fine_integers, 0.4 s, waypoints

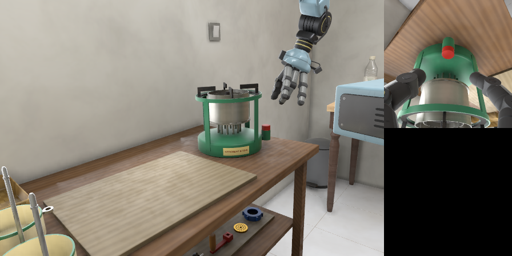R 653 -101 188, 18 38 -91, -90 43 0, 67, tips 0 -46 176, 30 123 158, 0 44 179, -30 123 159. Camera -122 626 358, 88 -41 -26, -44 -90 -6
65317,-10126,18843,-14729,23234,3237,6745,0,-4640,17595,3034,12311,15822,0,4434,17859,-3034,12270,15865

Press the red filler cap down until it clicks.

64378,-12198,22793,-14758,23240,3291,6930,0,-4746,17598,3034,12413,15703,0,4514,17862,-3034,12407,15700
